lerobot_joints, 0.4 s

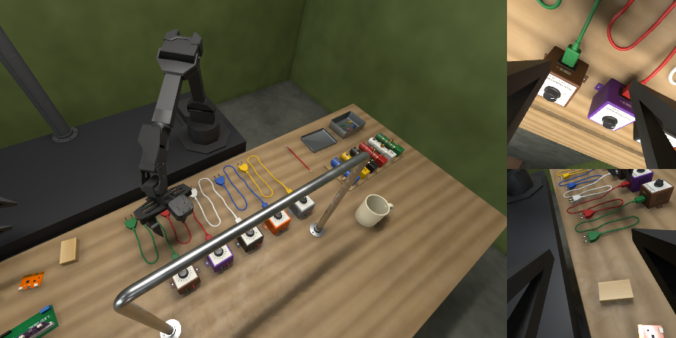R joints 50 -16 139 101 25 61, 246 -118 216, 20 88 -42, 98 -18 8, 66. L joints 43 12 106 -15 45 67, 414 193 109, 35 -7 -93, -22 96 -15, 66. Camera 763 170 782, -47 40 -79, 56 82 8
{"right_j1.pos": 49.9, "right_j2.pos": -16.3, "right_j3.pos": 139.0, "right_j4.pos": 100.6, "right_j5.pos": 25.1, "right_j6.pos": 60.5, "right_grip.pos": 100, "left_j1.pos": 43.0, "left_j2.pos": 12.1, "left_j3.pos": 106.0, "left_j4.pos": -15.5, "left_j5.pos": 44.9, "left_j6.pos": 66.5, "left_grip.pos": 100}

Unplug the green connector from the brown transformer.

{"right_j1.pos": 49.9, "right_j2.pos": -16.3, "right_j3.pos": 139.0, "right_j4.pos": 100.6, "right_j5.pos": 25.1, "right_j6.pos": 60.5, "right_grip.pos": 100, "left_j1.pos": 46.8, "left_j2.pos": 19.9, "left_j3.pos": 97.5, "left_j4.pos": -24.5, "left_j5.pos": 49.5, "left_j6.pos": 60.2, "left_grip.pos": 100}
